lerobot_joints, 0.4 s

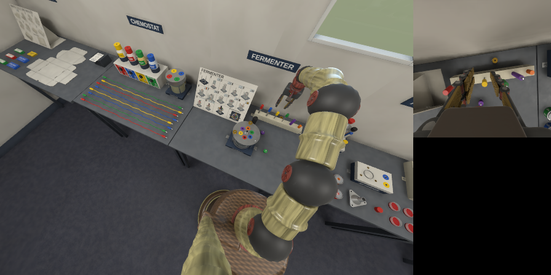R joints 1 43 20 59 -1 50 9, 818 -12 946, 14 -2 -99, -15 -99 0, 42. Torso joints 252. Base. Camera 38 216 1722, 40 17 -90, 40 -92 0
{"j1.pos": 0.6, "j2.pos": 43.2, "j3.pos": 19.7, "j4.pos": 59.3, "j5.pos": -1.3, "j6.pos": 49.5, "j7.pos": 9.0, "grip.pos": 32, "t1.pos": 251.9, "forward.pos": 0.0, "left.pos": 0.0, "turn_left.pos": 0.0}

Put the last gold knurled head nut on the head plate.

{"j1.pos": 2.0, "j2.pos": 51.3, "j3.pos": 20.4, "j4.pos": 54.6, "j5.pos": 0.0, "j6.pos": 43.9, "j7.pos": 0.0, "grip.pos": 32, "t1.pos": 251.8, "forward.pos": 0.0, "left.pos": 0.0, "turn_left.pos": 0.0}
